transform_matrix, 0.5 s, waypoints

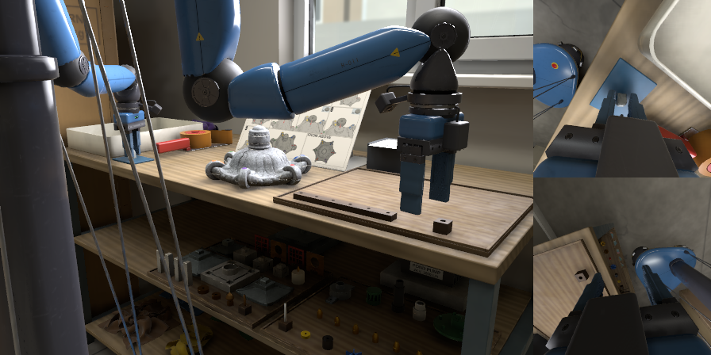R 158 -526 99, 0 0 -100, -93 37 0, 71. L 529 375 27, 0 0 -100, 99 17 0, 26. Base. Camera -498 -594 296, 87 43 -25, 44 -90 -1
right matrix: -0.366 -0.930 0.002 0.158 -0.931 0.366 -0.001 -0.526 0.000 -0.002 -1.000 0.099; gripper: 0.071
left matrix: -0.167 0.986 0.003 0.529 0.986 0.167 0.000 0.375 -0.001 0.003 -1.000 0.027; gripper: 0.026
base: 0.000 0.000 0.000

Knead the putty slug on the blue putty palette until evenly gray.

right matrix: -0.366 -0.931 0.002 0.159 -0.931 0.366 -0.001 -0.526 0.000 -0.002 -1.000 0.099
left matrix: -0.166 0.986 0.003 0.529 0.986 0.166 0.000 0.374 -0.001 0.003 -1.000 0.058; gripper: 0.003
